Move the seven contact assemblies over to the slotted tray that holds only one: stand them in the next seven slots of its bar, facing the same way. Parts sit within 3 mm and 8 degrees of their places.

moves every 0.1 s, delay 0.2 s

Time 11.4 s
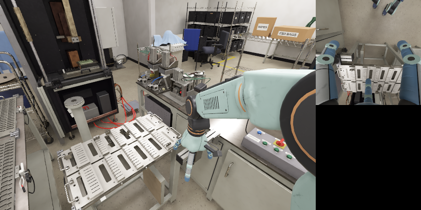C532 R534621345500600500402500480142t500418647i571541647m429541647e547514272

hold
B502500501
B508501504
B517502509
B526503514
B535503518
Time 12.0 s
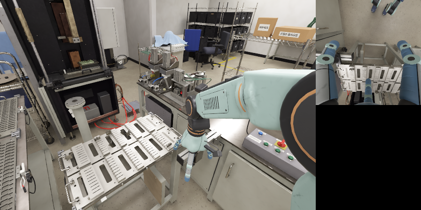C532 R534620345500600501402500480142t500418647i571541647m429541647e547514273

B542504522
B548505526
B554507529
B558507531
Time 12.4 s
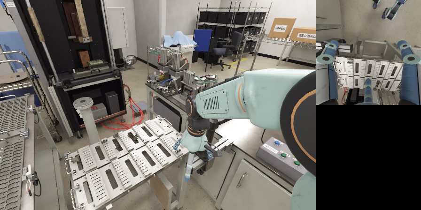C532 R534621345500600501402500480142t500418647i571541647m429541647e547514272

B562507533
B566508535
B568509536
B569509537
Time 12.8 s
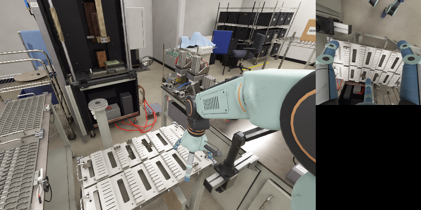C532 R534621345500600501402500480142t500418647i571541647m429541647e548514268

B568509537
B567508536
B566508535
B563508534
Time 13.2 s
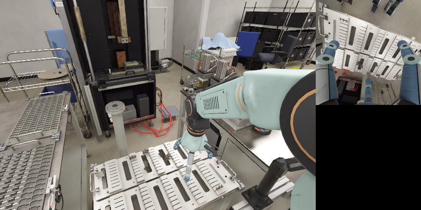C532 R534621345500600500402500480142t500418647i571541647m429541647e547514272

B559507532
B554506529
B547505525
B541505522
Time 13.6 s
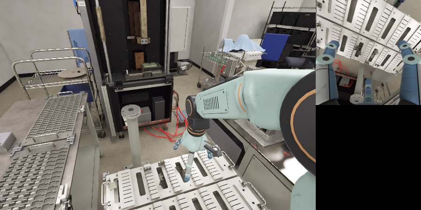C532 R534621345500600500402500480142t500418647i571541647m429541647e548514269

B534504518
B526503514
B518501510
B509500505
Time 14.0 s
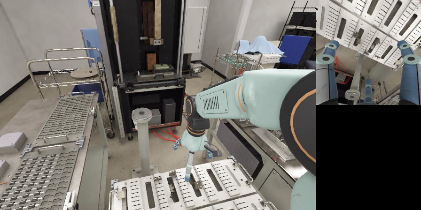C532 R534621345500600500402500480142t500418647i571541647m429541647e548514270

hold
hold
hold
hold
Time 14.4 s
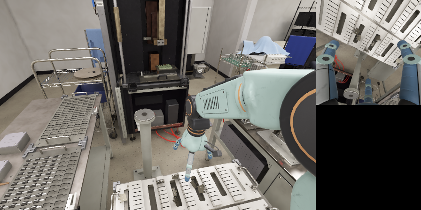C532 R534621345500600500402500480142t500418647i571541647m429541647e547514272

hold
hold
hold
hold
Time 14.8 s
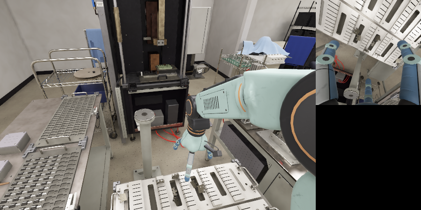C532 R534621345500600500402500480142t500418647i571541647m429541647e547514272

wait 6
R499500499499500502500t500512500i490494500m510494500
R498501498498499503500
R498505498498499504500t500511500i491495500m509495500
R497508497498500504500t500507499i491495499m509495499
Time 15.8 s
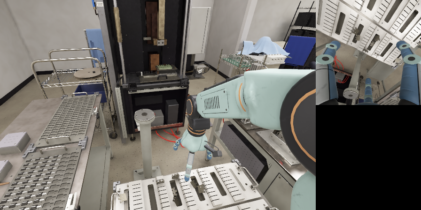C532 R533621345498600499402497479130t500427647i563536647m437536647e548515272

R497510497498500504500t500506500i491495500m509495500
R498510498499500504500t500505500i491495500m509495500
R498510498499500504500t500506500i490494500m510494500
R498510497499500503500t500507500i490494500m510494500
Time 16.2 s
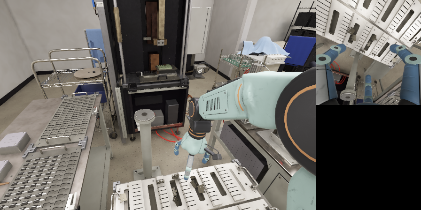C532 R532625343491600497403491479109t500435647i553531647m447531647e548515274

R498510497499500503500t500508500i490494500m510494500
R498510498499500503500t500508500i490494499m510494499
R498510498499500503500t500508500i490494495m510494495
R497510498499500503500t500508500i490494491m510494491
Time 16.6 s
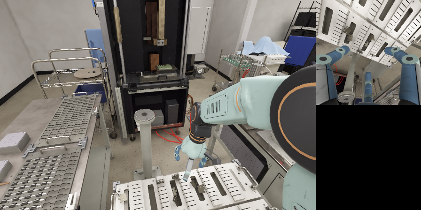C532 R531629342487599495403486479086t500444647i542524647m458524647e548516277

R498510497499500503500t500508500i488493487m512493487
R498510497499501503500t500511495i490494490m510494490
R498510498499501503500t500512492i490495494m510495494
R498511498t500512489i491495498m509495498
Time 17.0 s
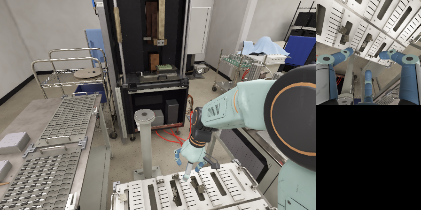C532 R529634341482598493404481480054t500457645i527515634m473515634e548518279

R498511498499500502500t500513489i489494499m511494499
R498510498499501503500t500510493i490494500m510494500
R498510498t500508497i495497500m505497500
R498510498500501502500t500505500i496498500m504498500
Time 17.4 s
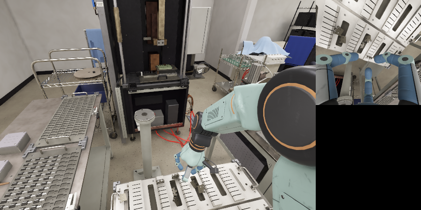C532 R529639340478597492404477482027t500472633i516509633m484509633e548519282

R498510498500501502500t500505500
R498510498499501502500t500504500
R498510498499501502500t500507500
R498510498500501502500t500506500
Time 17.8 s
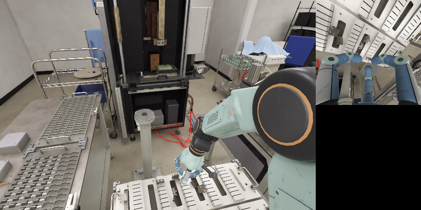C532 R527643339475597491405474483020t500477633i513508633m487508633e548521285

R498510498500501502500t500506500
R498510497t500501499i498499499m502499499
R498510498500501501500t500503497i494496496m506496496
R498511498500501502500t500502500i501500500m500499500
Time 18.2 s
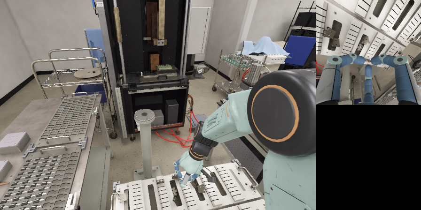C532 R527648338473596491405472484015t500483632i512507632m488507632e548522287

R498510498499501502500i502501501m498501501
R498510498499502501500i503502502m497502502
R498510498
R498510498500501501500
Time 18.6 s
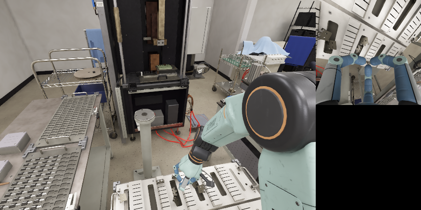C532 R526652338471595491406470487013t500485633i513507632m488507632e548524290

R498510498500501501500
R499511498500501501500
R498511498500501501500
R498510498500502501500
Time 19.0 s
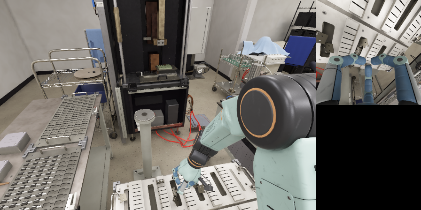C532 R525657337469595491406468488014t500485633i513507632m488507632e548526293

R498510498
R498510498500501501500
R498510498500501501500
R499510498499502500500
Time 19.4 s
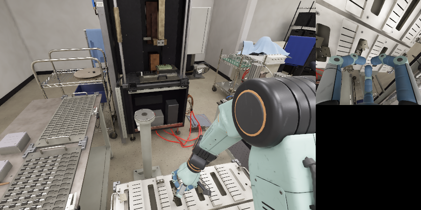C532 R524661336468594491406467490014t500485633i513507632m488507632e547529296

R498510498
R498510499500501500500
R498511499
R499511498500501500500
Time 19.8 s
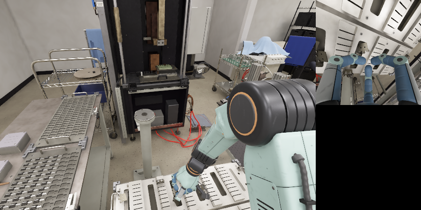C532 R523665335468594491406467492014t500485633i513507632m488507632e547531299

R499510498
R499510499500501500500
R498510499
R497509500
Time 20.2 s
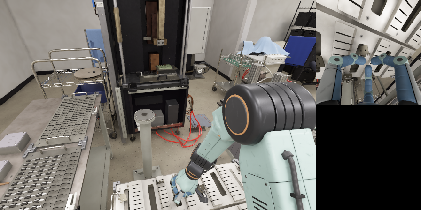C532 R523670335468594492406467493014t500485633i513507632m488507632e546534302

R498505500
hold
hold
hold
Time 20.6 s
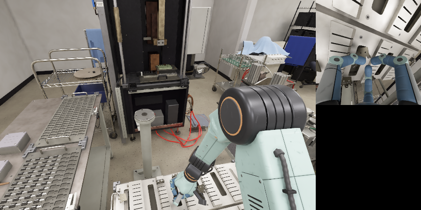C532 R522672335468594492406467493014t500485633i513507632m488507632e546535303

R499504500
R497508500
R496511500500500499500
R496511500500500498500
R496510499
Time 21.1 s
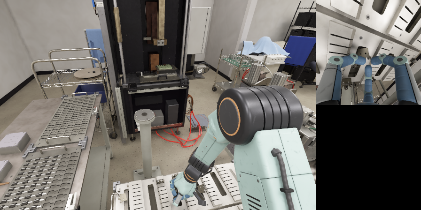C532 R521675335468594492406467493014t500485633i513507632m488507632e545537305

R497509499
R498506499
R499504500
R499502500
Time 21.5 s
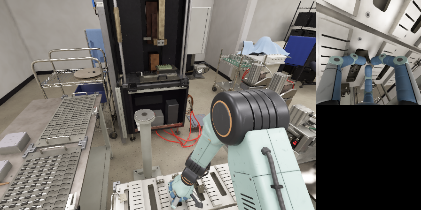C532 R520679334469595491405469493014t500485633i513507632m488507632e543540307

hold
hold
Rt500505500i496497500m504498500
hold
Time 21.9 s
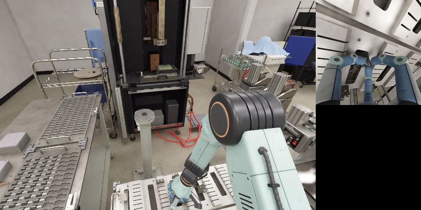C532 R519680334469595492405469493014t500485633i513507632m488507632e543540308

Rt500505500i496497500m504497500
Rt500505500i500500499m500500499
Rt500502498i497498497m503498497
R500501500t500503497i494497496m505496496
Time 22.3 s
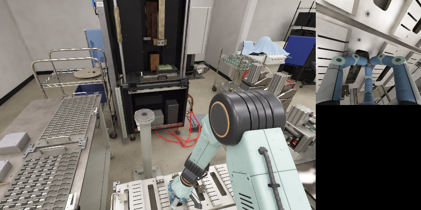C532 R519679334469595492405469493008t500489633i511506634m489507634e543540308

hold
R500499500t500502499m505497498
R500497500
R500494500
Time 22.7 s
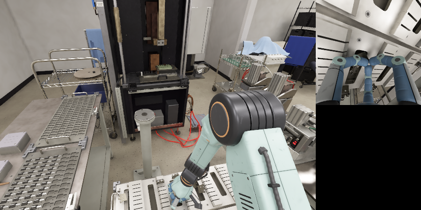C532 R519680334469595492405469493005t500491631i510504632m490505632e543540308

R500492500t500501499m505499497
R500491500t500500499i496499498
R500489500
R500489501t500500501
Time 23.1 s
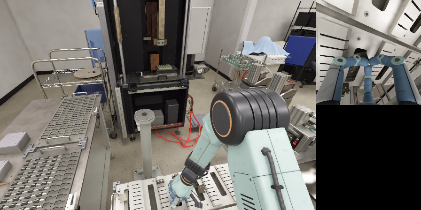C532 R519676334469595492405469493004t500491631i510505633m490505633e543538306

R500492500m504500497
R500496500
Rt500501499
hold
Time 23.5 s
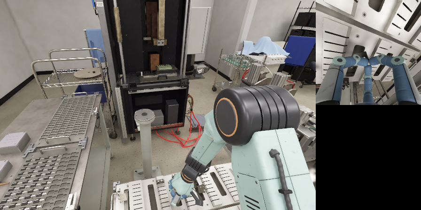C532 R519673334469595492405469493005t500491632i510505633m490505633e544535303

hold
R501498501499503500500t500502499i494497496m507498496
R502496501498505499500i493497495m508497495
R503496501497508499500
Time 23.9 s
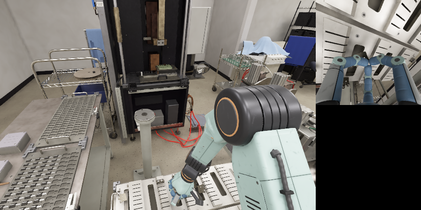C532 R520672334469595492405469495005t500491631i510505633m490505632e544535303

R503498502495511498500
R504498503494514497500
R506498503493517497500
R507498503492521496500
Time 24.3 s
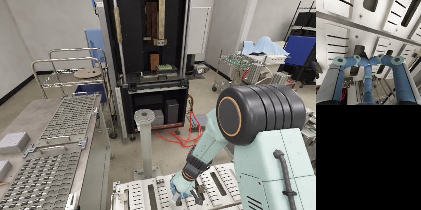C532 R521671335471595490405472513004t500492631i510504633m491505632e544535303

R508499504492524495500
R509499505491527493500t500502499i491497494m509497494
R510499505489531492500t500503499m510497493
R511500506489534492500t500503498i490496492m511496492
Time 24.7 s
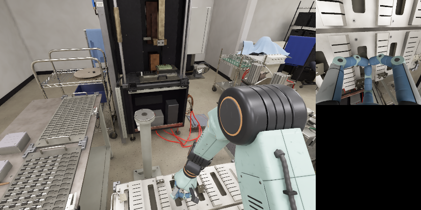C532 R524671337473596488412480543004t500492631i510504633m491505632e545535303

R512501506490536491500
R511500506490537490500
R511500506490537489500
R511501506492536488500t500499502i493498496m508498495
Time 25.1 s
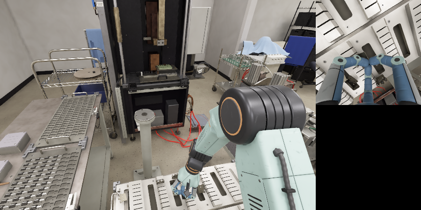C532 R529671339479597485444500583003t500493630i510504632m491505632e546536304

R511502505493535489500t500498502i494499496m506499495
R510502504494533489500
R509502505495530490500
R508502505496528490500
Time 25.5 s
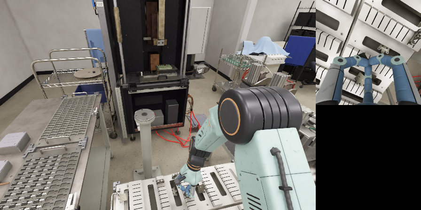C532 R535671342487598483502518598004t500492631i510504632m491505632e546538306

R508502504497526491500t500500501i492498495m508498494
R507502503498522492500
R506503503498520493500t500501500i491498494m509497493
R505503503499517494500
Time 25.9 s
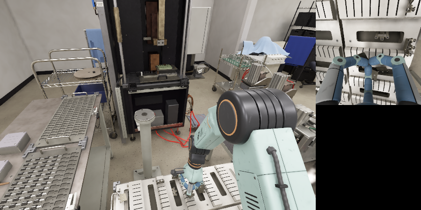C532 R538672343493598482538520590004t500492631i510504632m491505632e546539307

R504503502500515494500t500502500i490497493m511496492
R503505501500511495500i489497492
R502508501500507497500m511496491
R501508501t500502500
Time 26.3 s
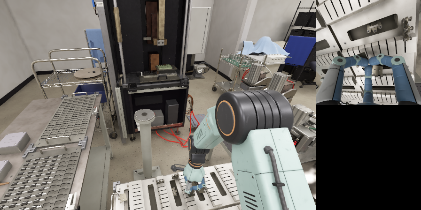C532 R540674344497598482562516577004t500492631i510504632m491505632e546541309

R500507500499501500500t500501500i491497494m509497494
Ri497499498m503499498
R500501500500500500500t500499500i501500500m499500500
Rt500496500i503502500m497502500
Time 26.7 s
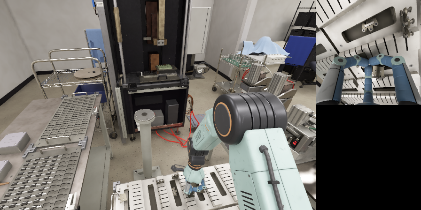C532 R540677345498598481565516574004t500492631i510504632m491505632e546543310

Rt500494500i505503500m495503500
Rt500493501i504503500m495503500
Rm497502500
Rt500497501
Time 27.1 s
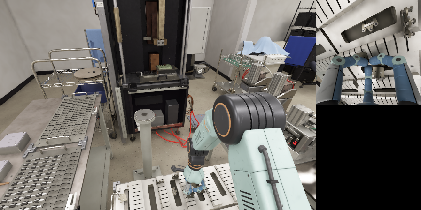C532 R541677345498598481565516575011t500488631i513506632m488507632e546543310

Ri500501500
hold
R500499500
R500496501
R500491501
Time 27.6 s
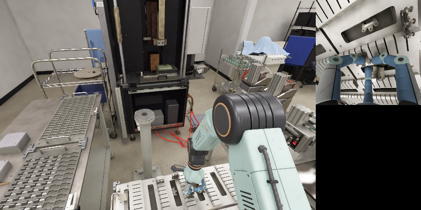C532 R541676345498598481565516575017t500484632i514508633m486508632e546543310

R500485502
R500482502
R501483502
R501486501
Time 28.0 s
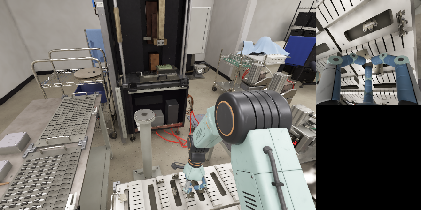C532 R540671345498598481565516575017t500484632i514508633m486508632e546539307

R500492500
R500497500
hold
hold
